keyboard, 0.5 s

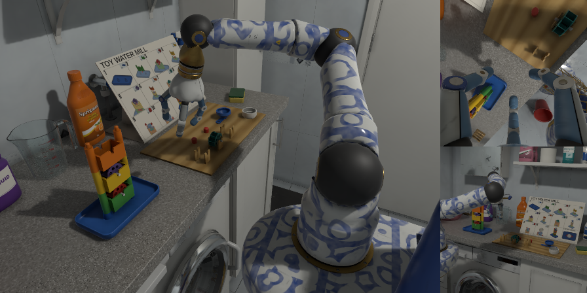R -115 394 743, -24 96 11, 85 27 -45, 67, tips 0 -47 147, 33 19 147, -34 20 147. Base. Camera 559, -1 54 84, 100 2 0

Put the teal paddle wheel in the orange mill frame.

> d64 f33 w86 k5 l10 x17 thumb 0 10 -1 index -8 -4 -2 middle 8 -5 -2
